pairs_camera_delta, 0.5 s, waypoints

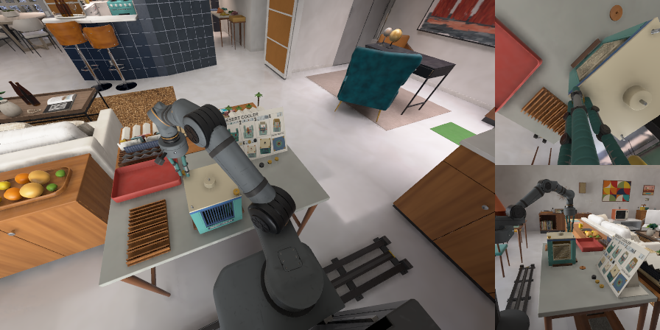R -290 32 827, -1 67 74, 94 -25 24, 25. Base. Camera 874, 0 -67 -74

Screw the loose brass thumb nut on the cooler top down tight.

position x=+1 y=+0 z=-1 rotation rx=-0.6 ry=+42.7 rz=+46.7 grip=-25
